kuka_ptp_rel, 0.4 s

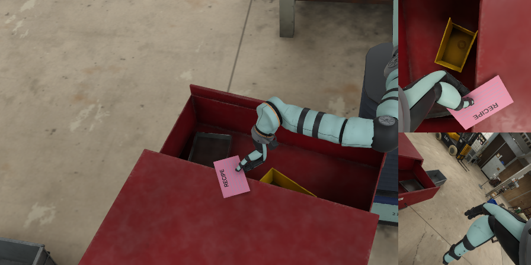R joints 163 47 -84 94 -108 116 -137, 405 20 486, 0 0 -100, 100 0 0, 81, tips 13 -10 103, 18 89 104, 3 90 105. L joints 62 104 -46 97 104 -84 -97, 553 569 206, 69 58 -42, 33 27 91, 1, tips 12 -31 105, 18 -44 106, 4 -45 105. Torso joints 126. Camera 329 1384 1471, 23 -58 -78, -97 -22 -12

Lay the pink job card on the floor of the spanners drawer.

L: PTP_REL {A1 0.95, A2 0.23, A3 0.53, A4 0.29, A5 1.11, A6 -1.84, A7 0.60}
L: GRIP(0.0)
L: SET_thumb({thumb_x 1.2, thumb_y -11.4, thumb_z -4.5})
L: SET_index({index_x -0.1, index_y 6.3, index_z -2.3})
L: SET_middle({middle_x 0.0, middle_y 4.0, middle_z -1.5})
